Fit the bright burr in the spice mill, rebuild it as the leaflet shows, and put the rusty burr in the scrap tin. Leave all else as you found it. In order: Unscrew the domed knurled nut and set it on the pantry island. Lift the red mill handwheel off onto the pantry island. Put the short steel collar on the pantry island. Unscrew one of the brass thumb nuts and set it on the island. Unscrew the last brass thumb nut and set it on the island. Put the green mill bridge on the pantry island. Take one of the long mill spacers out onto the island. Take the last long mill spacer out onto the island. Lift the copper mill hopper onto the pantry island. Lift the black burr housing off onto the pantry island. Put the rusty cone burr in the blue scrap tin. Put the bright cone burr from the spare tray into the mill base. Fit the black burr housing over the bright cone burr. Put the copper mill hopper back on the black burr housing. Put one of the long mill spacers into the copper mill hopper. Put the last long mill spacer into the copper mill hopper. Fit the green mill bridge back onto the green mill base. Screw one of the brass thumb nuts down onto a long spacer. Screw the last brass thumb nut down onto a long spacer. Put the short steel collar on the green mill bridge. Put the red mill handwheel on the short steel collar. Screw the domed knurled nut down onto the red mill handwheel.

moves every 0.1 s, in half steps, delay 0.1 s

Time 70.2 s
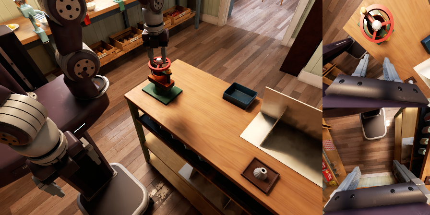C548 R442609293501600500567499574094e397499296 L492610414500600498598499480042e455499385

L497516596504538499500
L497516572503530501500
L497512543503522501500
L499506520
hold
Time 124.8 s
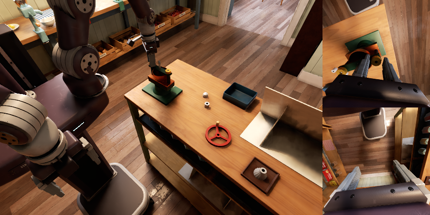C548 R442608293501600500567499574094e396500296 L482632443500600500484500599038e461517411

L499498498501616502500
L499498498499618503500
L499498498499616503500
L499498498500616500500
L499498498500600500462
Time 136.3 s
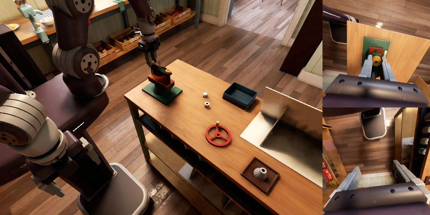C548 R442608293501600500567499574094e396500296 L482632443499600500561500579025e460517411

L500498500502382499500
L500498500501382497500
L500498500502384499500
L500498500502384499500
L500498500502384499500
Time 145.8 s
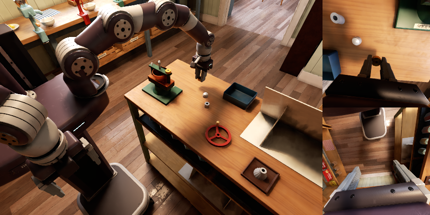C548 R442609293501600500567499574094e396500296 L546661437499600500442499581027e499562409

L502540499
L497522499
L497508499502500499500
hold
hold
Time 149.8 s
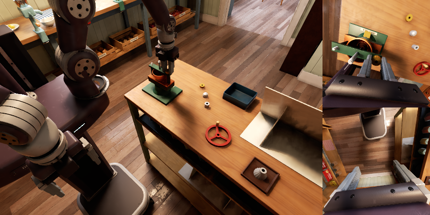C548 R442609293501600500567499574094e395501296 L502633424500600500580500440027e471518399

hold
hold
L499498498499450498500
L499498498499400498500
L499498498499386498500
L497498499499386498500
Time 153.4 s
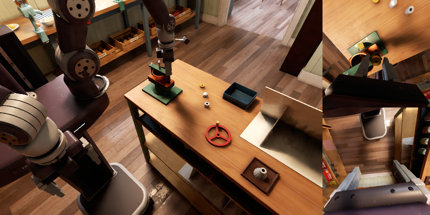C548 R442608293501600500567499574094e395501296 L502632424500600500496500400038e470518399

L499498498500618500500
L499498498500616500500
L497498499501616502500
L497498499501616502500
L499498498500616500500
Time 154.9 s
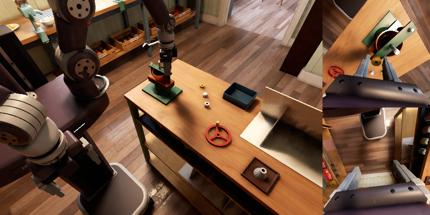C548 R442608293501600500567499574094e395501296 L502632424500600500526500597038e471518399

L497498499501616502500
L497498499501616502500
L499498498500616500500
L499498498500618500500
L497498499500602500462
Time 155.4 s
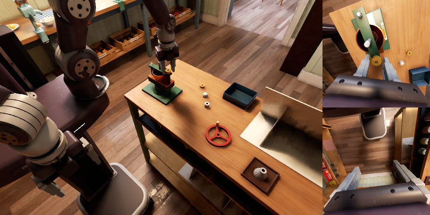C548 R442609293501600500567499574094e395501296 L502632424500600500598500519038e471518399

L497498499500516500500
L499498498502428499500
L499498498502390499500
L499498498499382498500
L499498498499382498500
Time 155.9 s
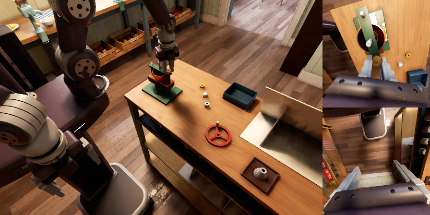C548 R442608294501600500567499574094e395501296 L502632424500600500589500546025e471518399

L499498498499382498500
L499498498501384497500
L499498498501384497500
L499498498499384498500
L499498498499384498500
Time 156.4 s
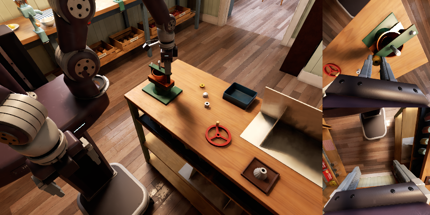C548 R442608293501600500567499574094e395501296 L502632424500600500496500600025e471518399

L499498498501384497500
L499498498501382497500
L497498499499382498500
L497498499499384498500
L497498499501384497500
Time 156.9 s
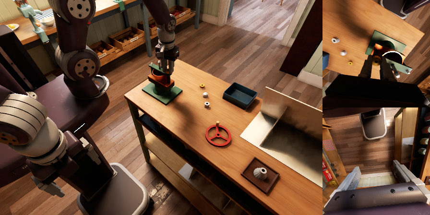C548 R442609293501600500567499574094e395501296 L502632424499600500408499540025e471518399

L497498499501384497500
L497498499501384497500
L497498499501382497500
L497498499501382497500
L497498499502384496500
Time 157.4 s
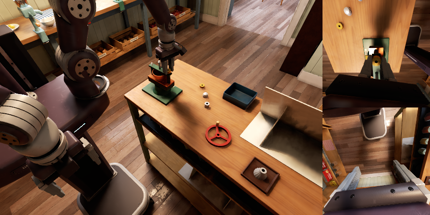C548 R442609293501600500567499574094e395501296 L502632424499600500432499427025e471518399

L497498499502384496500
L497498499501382497500
L497498499502384499500
L497498499502392499500
L497498499502432499500
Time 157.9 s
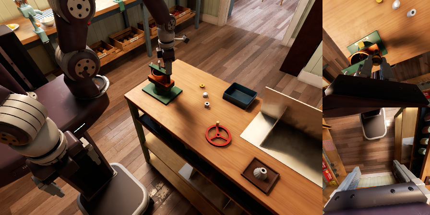C548 R442609293501600500567499574094e395501296 L502632424500600500524500403025e471518399

hold
hold
hold
L497498499500550500515
L497498499500600500513
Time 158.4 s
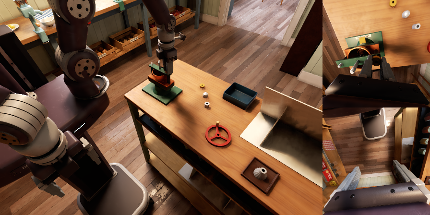C548 R442609293501600500567499574094e395501296 L502632424500600500538500408028e471518399

L499498498502616499500
L499498498502616499500
L499498498501616502500
L499498498501616502500
L500498500500616500500
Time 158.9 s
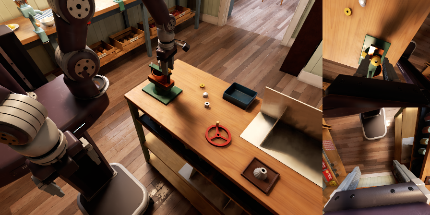C548 R442608293501600500567499574094e395501296 L502632424500600500435500424038e471517399

L497498499500616500500
L497498499501616502500
L499498498501618502500
L499498498501618502500
L497498499501616502500
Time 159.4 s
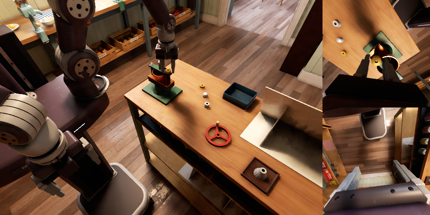C548 R442608293501600500567499574094e395501296 L502632424500600500403500526038e471517399

L497498499500616500500
L499498498500616500500
L499498498501618502500
L499498498501618502500
L499498498501616502500
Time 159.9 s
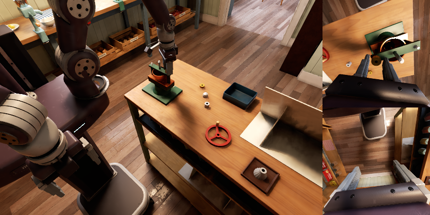C548 R442608293501600500567499574094e395501296 L502632424500600500482500598038e471517399

L497498499501616502500
L497498499501616502500
L497498499500616500500
L499498498500618500500
L499498498501616502500
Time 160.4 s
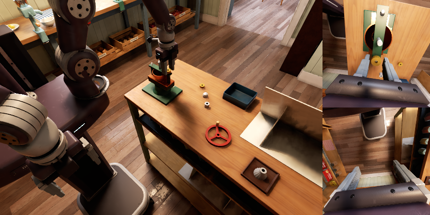C548 R442609293501600500567499574094e395501296 L502632424500600500580500560038e471517399

L499498498501616502500
L497498499500600500462
L497498499502516499500
L499498498502428499500
L499498498499390498500
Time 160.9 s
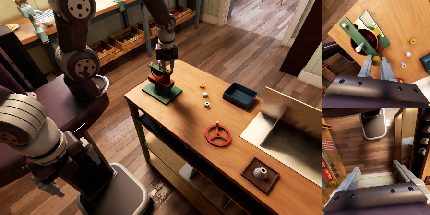C548 R442609293501600500567499574094e395501296 L502632424500600501600500504027e471517399

L499498498499382498500
L499498498501382497500
L499498498501382497500
L499498498501384497500
L499498498501384497500
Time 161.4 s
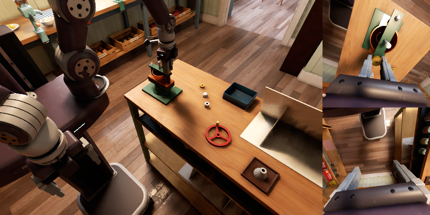C548 R442608293501600500567499574094e395501296 L502632424500600500540500592027e471517399

L499498498499384498500
L499498498499384498500
L499498498499384498500
L500498500499382498500
L500498500499382498500
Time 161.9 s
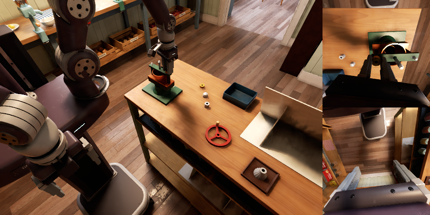C548 R442609293501600500567499574094e395501296 L502632424500600500435500576027e471517399

L500498500501382497500
L500498500501384497500
L500498500501384497500
L500498500501384497500
L498498501501382497500
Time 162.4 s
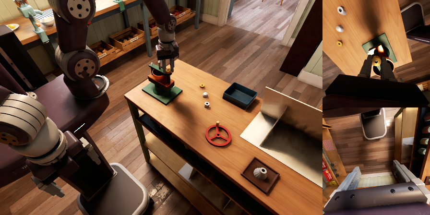C548 R442609293501600500567499574094e395501296 L502632424499600500403499475027e471518399

L497498499502382496500
L497498499502382496500
L497498499501384497500
L497498499501384497500
L497498499502384499500
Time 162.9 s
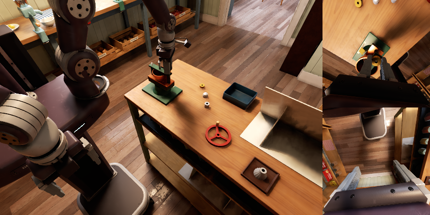C548 R442609293501600500567499574094e395501296 L502632424500600500481500402027e471517399

L497498499500392500500
L497498499500432500500
hold
hold
hold
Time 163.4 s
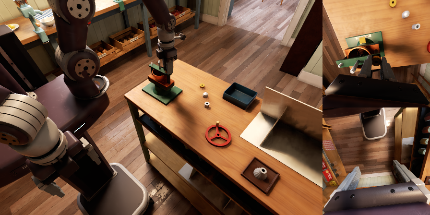C548 R442609293501600500567499574094e395501296 L502632424500600500543500410027e470517399

L497498499500550500514
L497498499500600500511
L499498498501614502500
L499498498501616502500
L499498498500618500500
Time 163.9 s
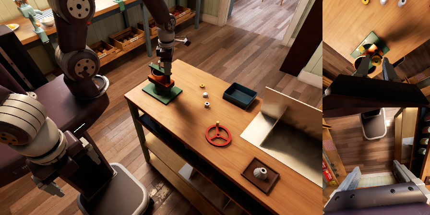C548 R442608293501600500567499574094e395501296 L502632424499600500474500403038e471517399

L499498498500618500500
L497498499500618500500
L497498499500616500500
L499498498501616502500
L499498498501616502500
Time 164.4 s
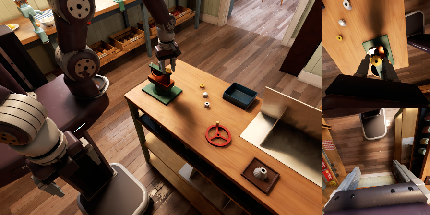C548 R442608293501600500567499574094e395501296 L502632424500600500402500481038e470517399

L499498498500616500500
L497498499500616500500
L497498499501616502500
L499498498501618502500
L499498498501618502500
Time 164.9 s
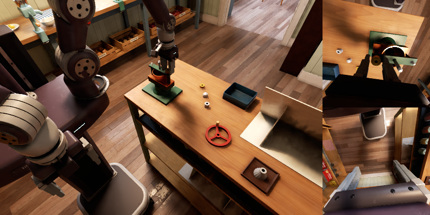C548 R442608293501600500567499574094e395501296 L502632424500600500440500580038e470517399

L497498499501616502500
L497498499501616502500
L499500498500616500500
L499500498500616500500
L497498499501616502500
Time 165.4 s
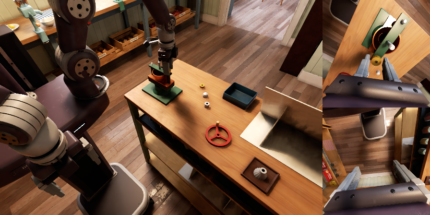C548 R442609293501600500567499574094e395501296 L502632424500600500546500589038e471517399

L497496499501616502500
L499498498500616500500
L499498498500616500500
L499498498501602502462
L499498498502518499500
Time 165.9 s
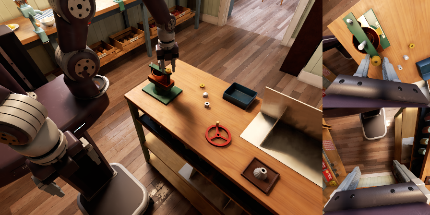C548 R442609293501600500567499574094e395501296 L502632424500600500600500498038e471517399

L499498498501428497500
L499498498499390498500
L499498498499382498500
L499498498499382498500
L499498498501382497500
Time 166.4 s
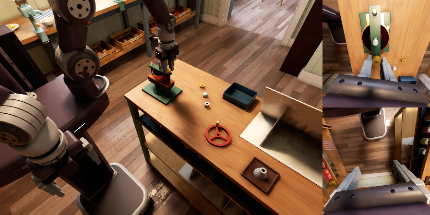C548 R442609293501600500567499574094e395501296 L502632424499600500576500565026e471517399

L499498498501384497500
L499498498501384497500
L499498498499382498500
L499498498499384498500
L499498498501384497500
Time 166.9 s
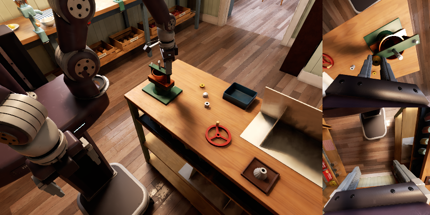C548 R442609293501600500567499574094e395501296 L502632424500600500474500597026e471517399

L500498500501382497500
L500498500499382498500
L500498500499384498500
L500498500499384498500
L499498498501382497500
